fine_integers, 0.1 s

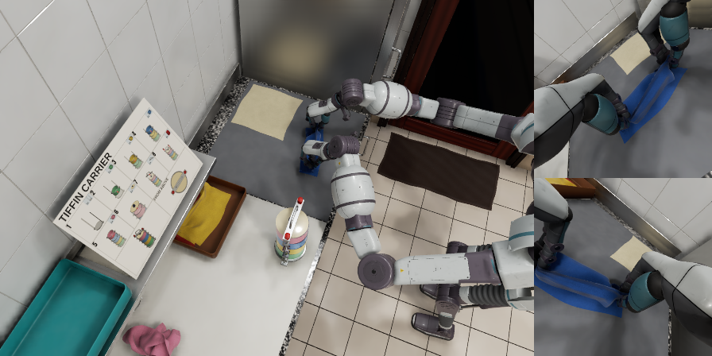R 873 -239 41, -1 1 -100, 99 16 -1, 0, tips 19 47 154, 28 63 155, 6 61 154. L 824 -62 41, -1 0 -100, -99 15 1, 0, tips 21 -48 153, 31 -64 155, 6 -62 155. Base. Camera 629 892 1519, 20 -47 -86, -92 -39 0
87257,-23940,4137,-20251,-23807,29,0,1929,4681,15399,2841,6324,15502,626,6109,15435,82384,-6237,4102,20411,-23790,-87,0,2132,-4786,15338,3122,-6399,15506,562,-6167,15489,0,0,0

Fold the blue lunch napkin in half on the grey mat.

86894,-23878,5223,-20109,-23673,244,0,2393,7466,14374,2876,4410,14771,679,5287,15025,81991,-6202,5179,20383,-23632,-330,0,2423,-7240,14381,2884,-4631,14719,652,-5359,15049,-2,14,-1
